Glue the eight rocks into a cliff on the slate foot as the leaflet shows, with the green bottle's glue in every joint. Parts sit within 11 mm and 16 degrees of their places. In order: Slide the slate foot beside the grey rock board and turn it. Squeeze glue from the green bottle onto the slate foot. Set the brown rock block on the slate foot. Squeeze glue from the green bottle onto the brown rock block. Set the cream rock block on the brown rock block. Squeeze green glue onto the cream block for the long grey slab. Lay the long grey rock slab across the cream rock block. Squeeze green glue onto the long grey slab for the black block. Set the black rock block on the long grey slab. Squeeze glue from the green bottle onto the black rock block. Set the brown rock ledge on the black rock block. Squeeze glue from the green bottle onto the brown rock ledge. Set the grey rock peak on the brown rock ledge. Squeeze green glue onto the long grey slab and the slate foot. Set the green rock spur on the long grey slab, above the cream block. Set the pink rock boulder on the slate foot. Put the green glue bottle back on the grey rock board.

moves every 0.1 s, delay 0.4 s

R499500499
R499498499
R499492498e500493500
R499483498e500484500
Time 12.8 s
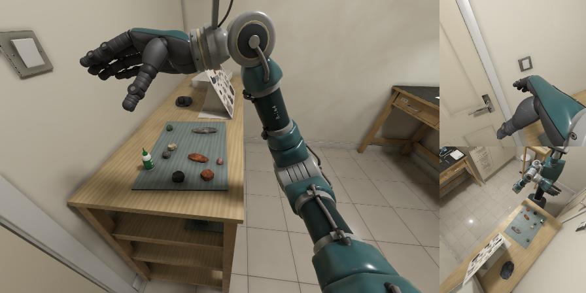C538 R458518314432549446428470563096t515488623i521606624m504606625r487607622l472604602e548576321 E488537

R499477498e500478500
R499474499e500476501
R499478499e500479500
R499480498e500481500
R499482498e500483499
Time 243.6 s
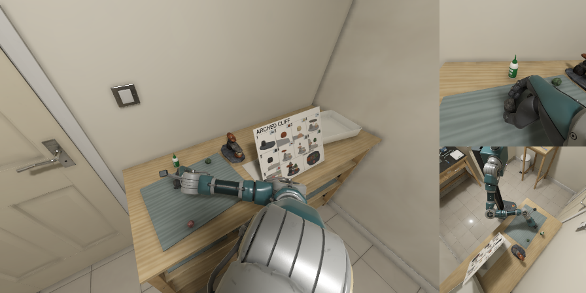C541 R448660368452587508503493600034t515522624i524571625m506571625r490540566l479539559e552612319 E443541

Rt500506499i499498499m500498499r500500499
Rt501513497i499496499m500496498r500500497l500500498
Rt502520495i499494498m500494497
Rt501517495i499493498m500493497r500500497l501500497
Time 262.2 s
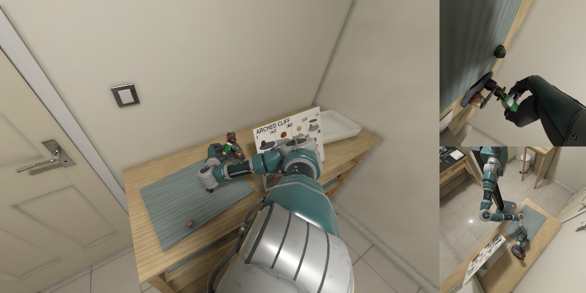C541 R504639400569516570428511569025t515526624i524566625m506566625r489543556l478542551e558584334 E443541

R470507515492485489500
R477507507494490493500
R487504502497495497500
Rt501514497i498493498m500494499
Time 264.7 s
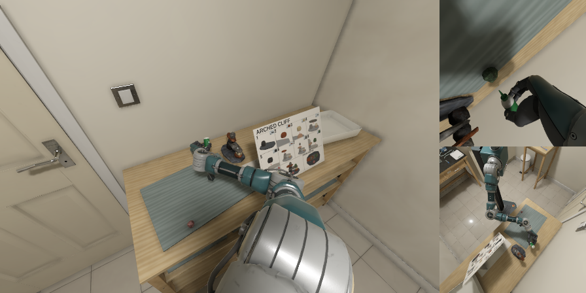C541 R481644414541516590418550529025t515526624i523567625m506566625r489543556l478542551e550609323 E443541

R544521522500487500500i499493498
R541527520500488500500i499494499
R532524515500491500500
R521518509500495500500
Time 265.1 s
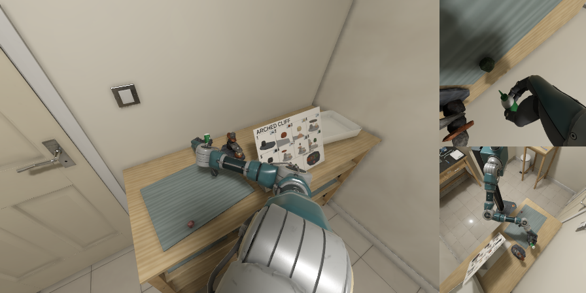C541 R484638416534516593416550523025t515526624i523566625m506566625r489543556l478542551e557602325 E443541

R510510503500498500500
R503502500
hold
hold
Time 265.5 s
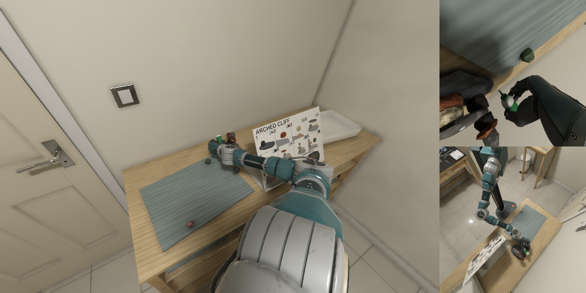C541 R500648425518516597414550508025t515526624i524567625m506566625r489543556l478542551e565595323 E443541

hold
R501501499500499500500
R501504498
R501505498500499500500
R501505498500499500500
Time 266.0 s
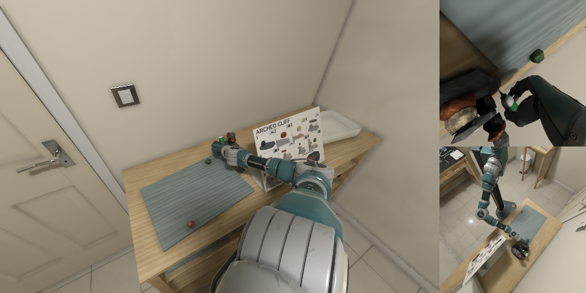C541 R503651426517516597414550506025t515526624i524567625m506566625r489543556l478542551e566596323 E443541

R501504498
R500504498
R500503499
R501503499
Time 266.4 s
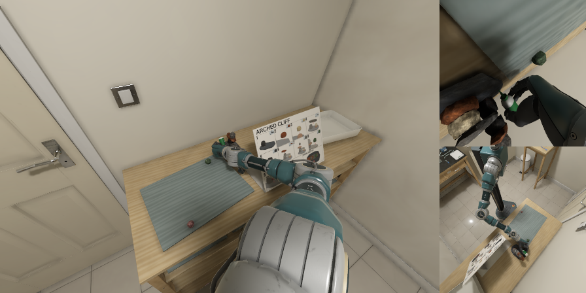C541 R503653426515516597413550505025t515526624i524567625m506566625r489543556l478542551e566597322 E443541

R501503498
R500503498
R500500498
R500496499
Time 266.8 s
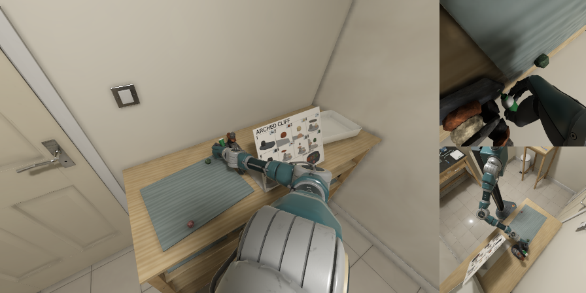C541 R503655426515516598413550505025t515526624i524567625m506566625r489543556l478542551e565599322 E443541

R500494499
R500493498
R500492498501499500500
R501492499
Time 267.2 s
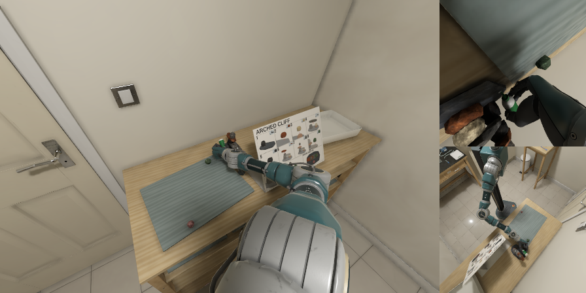C541 R503656426515517598414550504025t514526624i524566625m506566625r489543556l478542551e564600321 E443541

R501493499
R500493499
R500495498t503511497i499494498
hold
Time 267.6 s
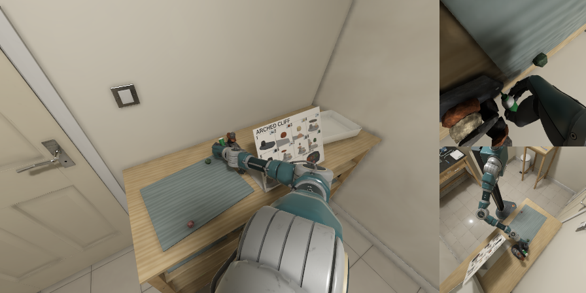C541 R503653426514516598413550504025t514526624i524566625m506566625r489543556l478542551e566598322 E443541

hold
hold
R496491498496503505500t500511498m500495498
R491484496491506510500
